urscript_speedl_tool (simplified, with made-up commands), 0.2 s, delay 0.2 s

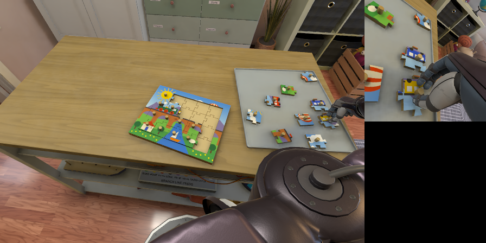R 516 498 367, 0 100 0, 46 0 89, 16, tips 13 25 105, 20 52 106, 6 54 106, -8 34 55, -18 33 50. Base. Head -34 55. Camera 530, 0 82 57, 100 0 0

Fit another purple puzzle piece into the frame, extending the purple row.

speedl(in_tool([-0.001, 0.000, 0.003, 0.00, 0.00, 0.00]), a=5)
rq_move(255)
set_thumb([0.001, 0.026, -0.009])
set_index([-0.004, -0.018, -0.009])
set_middle([0.000, -0.009, -0.009])
set_ring([0.000, -0.001, -0.007])
set_little([0.004, 0.005, -0.010])
set_base([0.000, 0.000, 0.00])
set_head([0.00, 0.00])
